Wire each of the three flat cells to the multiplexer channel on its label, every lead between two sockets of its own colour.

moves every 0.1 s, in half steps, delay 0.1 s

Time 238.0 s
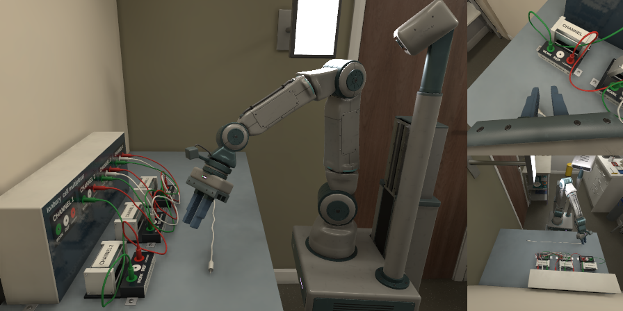C519 R475604421461583460430501571020e572522479

R525520519504460498500
R527520517504462498500
R527522515506462498500
R524524513506462498500
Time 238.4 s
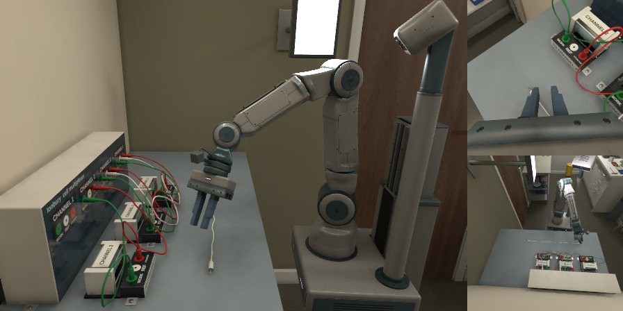C519 R480608425475585453413501549020e571522480

R522526509504462498500
R520528505504462498500e465504517
R516532501506462500500
R510530500506464500500
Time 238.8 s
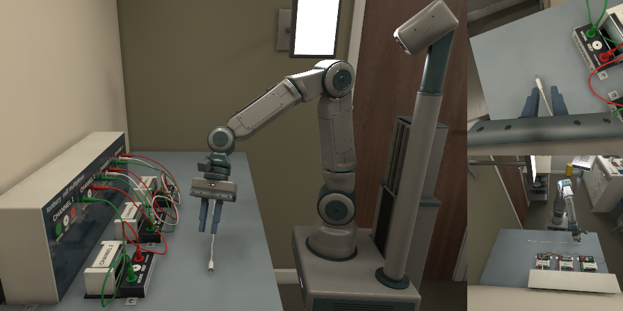C519 R485614427490587451402501522020e565522482

R508526496504468500500
R504522496504476500500
R504514498502484500500
R502506498
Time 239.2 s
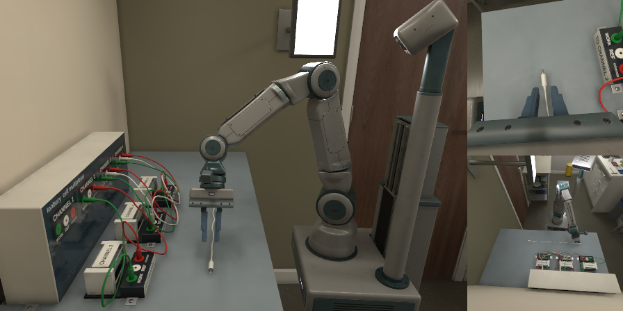C519 R486619427501588453400500499020e557524485

hold
hold
R500518490
R501536480
